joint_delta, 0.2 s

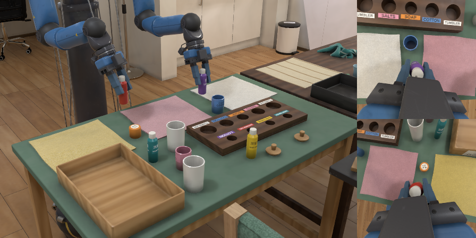R joints -15 2 109 5 -81 -10, 525 -75 908, 45 22 -87, 44 -90 0, 33. L joints 6 0 106 3 -81 -8, 525 252 869, 42 -1 -91, -3 -100 0, 34. Torso joints 721. Base. Camera 1740 -572 1458, -77 45 -46, 51 86 -1

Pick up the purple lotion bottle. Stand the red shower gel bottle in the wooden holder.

R459547455485501529495 L516512519507467487494
